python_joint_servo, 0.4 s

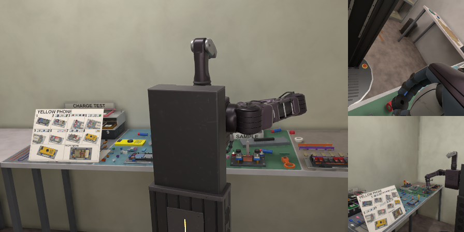R joints 90 30 -103 104 122 -62 -73, 365 3 78, 0 0 -100, -71 71 0, 20, tips 13 22 104, 20 55 106, 5 54 105, -8 35 50, -18 34 45. Torso joints 612. Base. Camera -1129 -419 669, 88 40 -26, 40 -92 -5
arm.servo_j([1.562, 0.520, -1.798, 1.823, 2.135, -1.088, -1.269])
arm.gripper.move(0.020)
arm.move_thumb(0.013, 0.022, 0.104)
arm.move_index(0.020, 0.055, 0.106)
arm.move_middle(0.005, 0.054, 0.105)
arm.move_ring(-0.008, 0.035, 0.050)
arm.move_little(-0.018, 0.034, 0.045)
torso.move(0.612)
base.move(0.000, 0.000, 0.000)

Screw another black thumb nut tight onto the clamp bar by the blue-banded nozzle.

arm.servo_j([1.563, 0.518, -1.798, 1.820, 2.135, -1.090, -1.270])
arm.gripper.move(0.019)
arm.move_thumb(0.013, 0.023, 0.105)
arm.move_index(0.020, 0.053, 0.105)
arm.move_middle(0.005, 0.055, 0.105)
arm.move_ring(-0.008, 0.034, 0.053)
arm.move_little(-0.018, 0.034, 0.047)
base.move(-0.012, -0.009, -0.038)
